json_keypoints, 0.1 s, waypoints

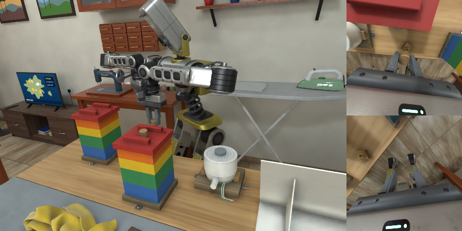R 260 -61 232, 0 0 -100, 4 -100 0, 44. L 332 219 232, 0 0 -100, 45 -89 0, 28. Base. Camera 704 1018 607, -47 -80 -38, -85 53 -7
{"right": {"points": [260.0, -61.1, 351.9, 258.5, -29.6, 231.8, 261.0, -93.1, 231.9]}, "left": {"points": [331.6, 219.2, 352.0, 342.5, 197.7, 232.0, 320.8, 240.9, 232.0]}, "base": [0.0, 0.0, 0.000]}

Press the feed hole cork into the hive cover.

{"right": {"points": [260.1, -60.0, 351.9, 258.6, -28.8, 231.8, 261.1, -92.2, 232.0]}, "left": {"points": [331.2, 219.7, 352.0, 336.2, 210.7, 232.0, 326.9, 228.5, 232.0]}, "base": [0.0, 0.0, -0.037]}
